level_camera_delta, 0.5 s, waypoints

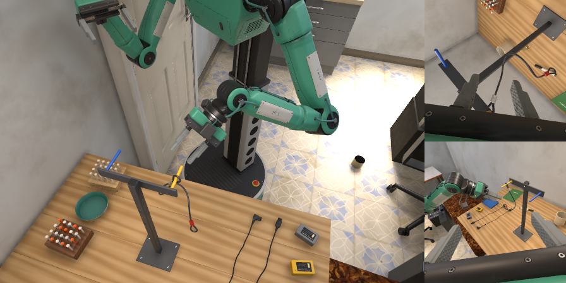R -273 414 746, 54 38 -75, -80 -3 -60, 110. L -75 618 478, -65 57 -50, 74 64 -23, 51. Camera 1043, 1 76 64, 100 -1 0

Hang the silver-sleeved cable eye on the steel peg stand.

R500501499 L504501512500500500500
